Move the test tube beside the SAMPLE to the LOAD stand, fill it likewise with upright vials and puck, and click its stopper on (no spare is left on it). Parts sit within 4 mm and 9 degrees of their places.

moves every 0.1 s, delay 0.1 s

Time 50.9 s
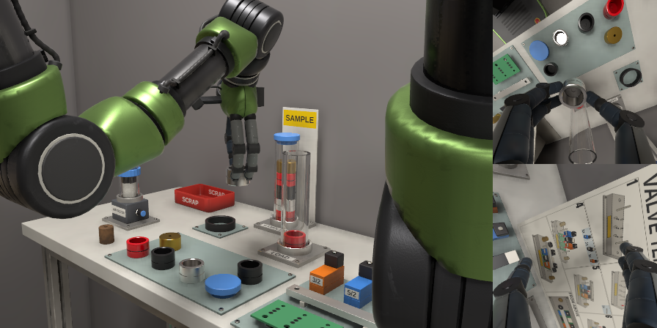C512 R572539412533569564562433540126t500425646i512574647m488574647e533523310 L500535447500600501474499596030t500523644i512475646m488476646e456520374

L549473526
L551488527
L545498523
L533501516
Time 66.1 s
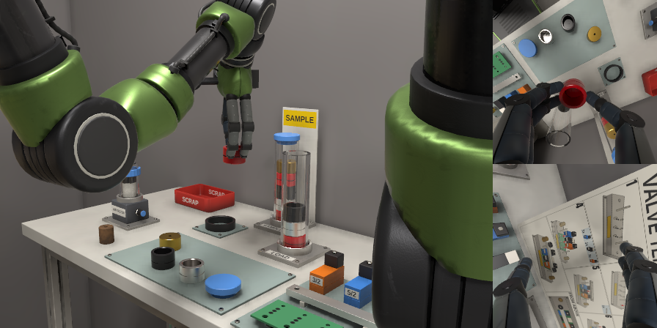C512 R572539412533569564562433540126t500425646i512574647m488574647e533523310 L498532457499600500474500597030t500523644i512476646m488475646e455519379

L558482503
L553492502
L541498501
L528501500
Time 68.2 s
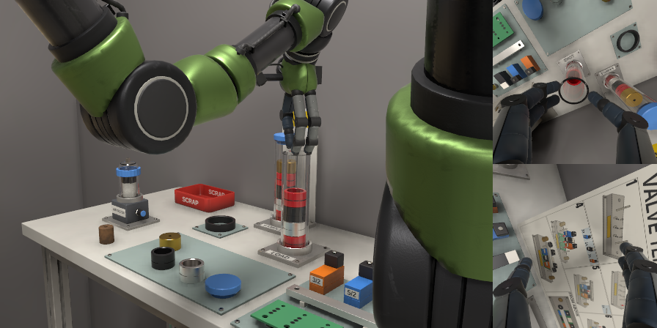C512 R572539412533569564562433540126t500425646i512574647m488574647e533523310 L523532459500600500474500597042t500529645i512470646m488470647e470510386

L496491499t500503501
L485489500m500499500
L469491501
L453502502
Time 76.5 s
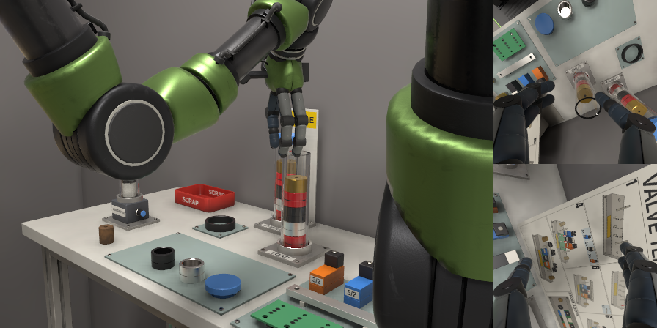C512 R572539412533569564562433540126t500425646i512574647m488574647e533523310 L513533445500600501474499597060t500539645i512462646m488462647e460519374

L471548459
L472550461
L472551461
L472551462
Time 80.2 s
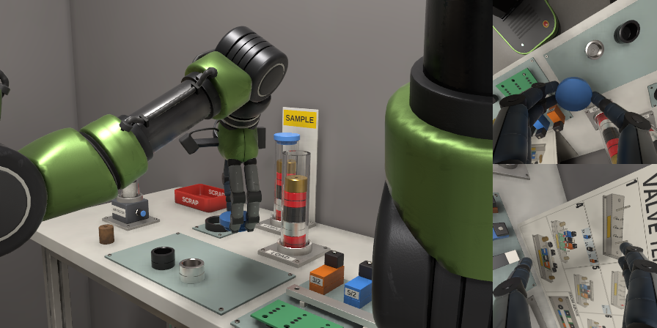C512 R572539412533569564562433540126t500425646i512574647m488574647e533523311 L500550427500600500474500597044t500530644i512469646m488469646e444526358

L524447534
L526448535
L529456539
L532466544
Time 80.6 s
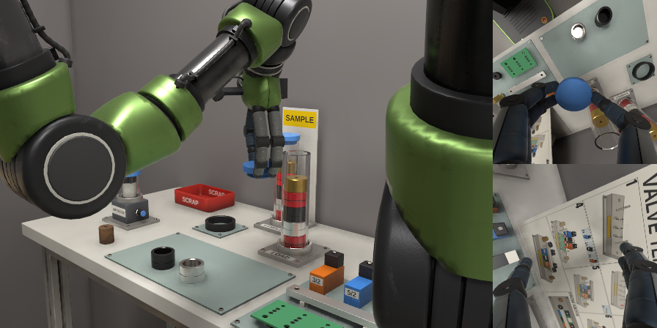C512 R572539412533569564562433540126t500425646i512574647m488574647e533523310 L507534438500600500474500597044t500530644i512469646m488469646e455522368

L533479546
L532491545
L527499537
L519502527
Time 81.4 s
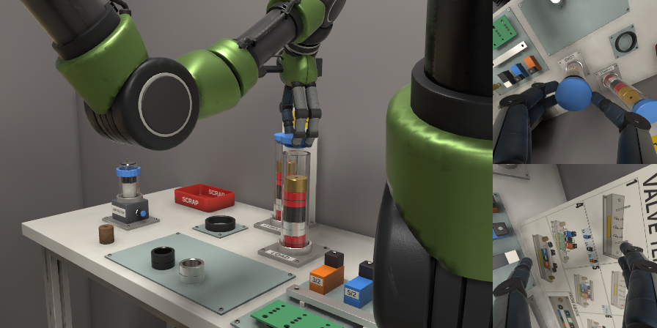C512 R572539412533569564562433540126t500425646i512574647m488574647e532523310 L523529459500600500474500597044t500530644i512469646m488469646e471509387

hold
L500503499
L500507499
L500510499
L500511499
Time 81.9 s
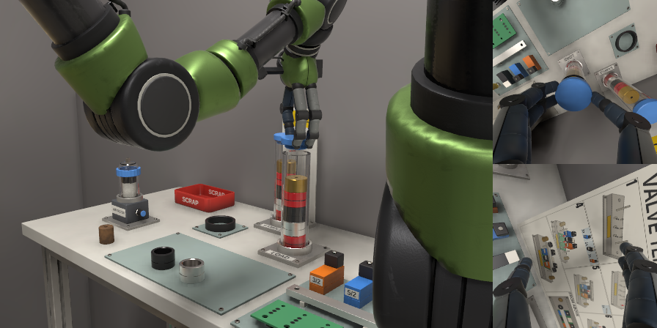C512 R572539412533569564562433540126t500425646i512574647m488574647e533523310 L523530459500600500474500597044t500530644i512469646m488469646e471509386

L499510499
L499508499
L499506499
L499505499
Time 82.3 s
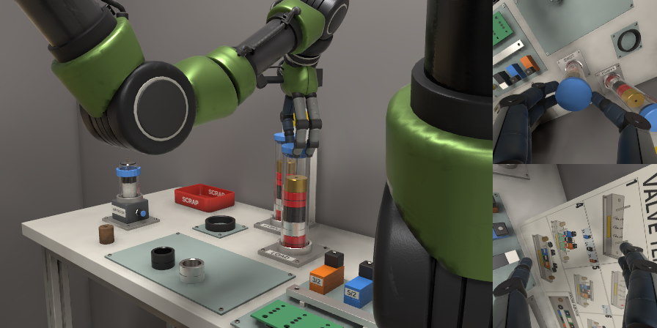C512 R572539412533569564562433540126t500425646i512574647m488574647e533523310 L523533459500600500474500597044t500530644i512469646m488469646e470510386

L499506499
L499506499
hold
hold
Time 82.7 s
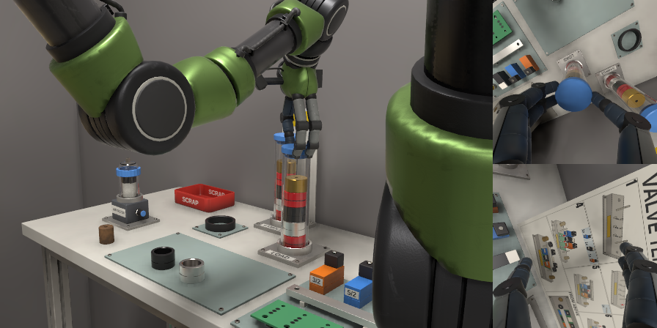C512 R572539412533569564562433540126t500425646i512574647m488574647e533523310 L523534459500600501474500597044t500531644i512469646m488469646e470510386

hold
L499502499
L499499499
L499497499
L499496499
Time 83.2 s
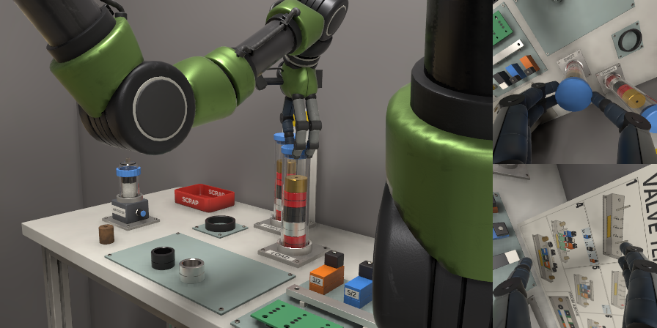C512 R572539412533569564562433540126t500425646i512574647m488574647e533523310 L523533459500600500474500597044t500531644i512469646m488469646e470510386

hold
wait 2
L500498499t500479494i500517496m500518496
L500499499t500493499i500506499m500506499
Lt500501500i500499500m500499500
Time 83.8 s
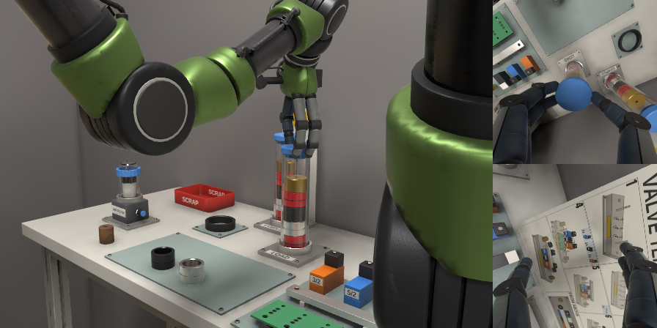C512 R572539412533569564562433540126t500425646i512574647m488574647e532523310 L523533459500600500474500597046t500532645i512469646m488469646e470510386

L499498499t500502500i500498500m500498500
L499495499t500503500i500497500m500497500
L499491499t500503500i500496500m500496500
L499480498t500508500i500492500m500492500
L496471495
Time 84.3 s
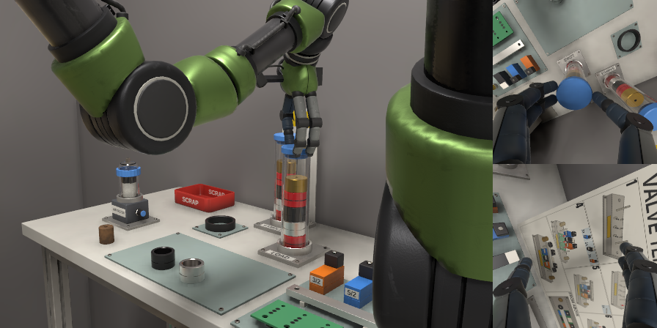C512 R572539412533569564562433540126t500425646i512574647m488574647e533523310 L523531459500600500474500597053t500536645i512465646m488465646e471509386

L486466482
L474468468
L465476458
L463485456
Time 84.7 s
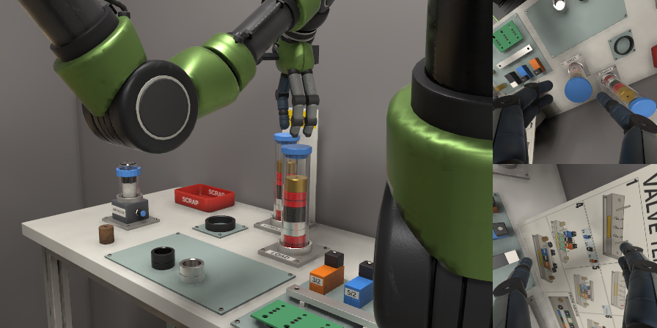C512 R572539412533569564562433540126t500425646i512574647m488574647e533523310 L518521453500600501474499597065t500542645i512459646m488459646e469512383

L470492463t500500501
L479496474
L488498486
hold
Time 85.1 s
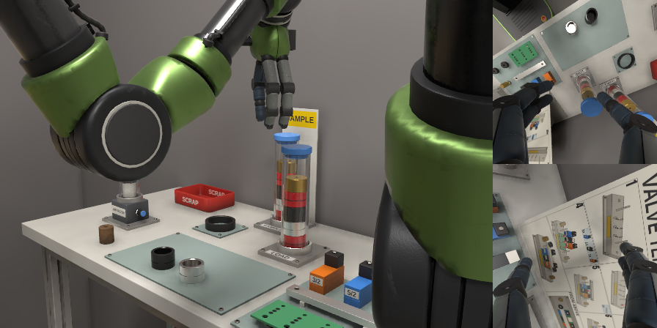C512 R572539412533569564562433540126t500425646i512574647m488574647e533523310 L509518441500600501474499597065t500542646i512459646m488459646e464516378

L498499497
hold
hold
hold
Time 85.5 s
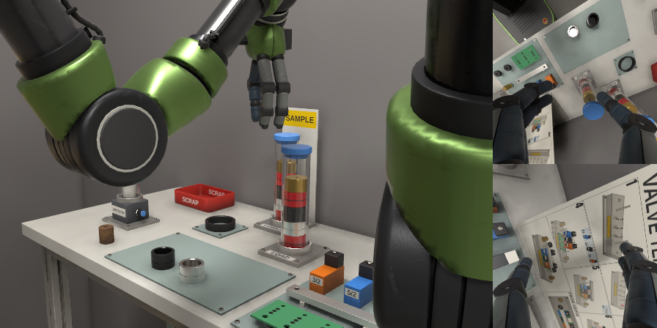C512 R572539412533569564562433540126t500425646i512574647m488574647e533523310 L508518440500600500474500597065t500542646i512459646m488459646e463517377

hold
hold
hold
hold
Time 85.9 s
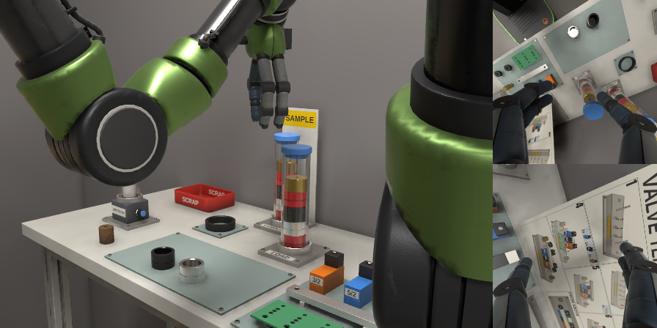C512 R572539412533569564562433540126t500425646i512574647m488574647e533523310 L508518440500600500474500597065t500542646i512459646m488459646e464517378

hold
hold
hold
hold
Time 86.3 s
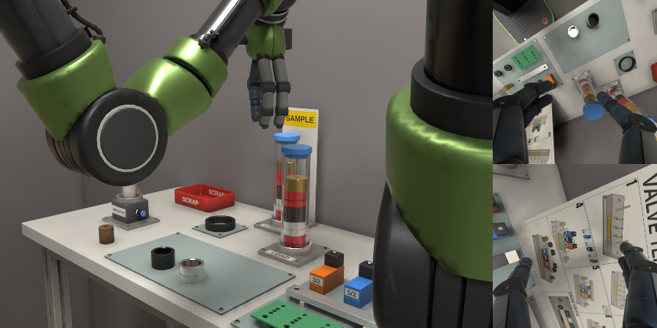C512 R572539412533569564562433540126t500425646i512574647m488574647e533523310 L508518440500600500474500597065t500542646i512459646m488459646e464517378

done
